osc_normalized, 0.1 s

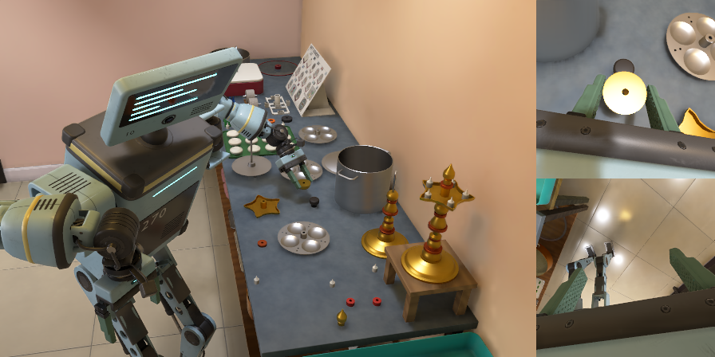R 373 -374 382, 0 0 -100, 0 -100 0, 110. L 191 638 82, 70 -17 -69, -25 -97 -1, 53. Base. Camera 994 -837 1169, -46 71 -54, 84 55 0

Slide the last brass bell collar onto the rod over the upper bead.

[0.000, 0.000, 0.000, 0.000, 0.000, 0.000, -1.00, 0.090, -0.057, 0.107, 0.000, 0.000, 0.000, 0.21, 0.000, 0.000, 0.000]
